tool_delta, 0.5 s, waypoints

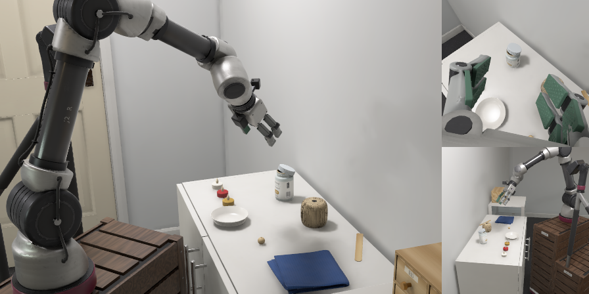R 91 490 1516, 33 73 60, 73 21 -65, 78. Camera 1571, -1 33 94, 100 4 0

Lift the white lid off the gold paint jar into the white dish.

R563492686506456501500
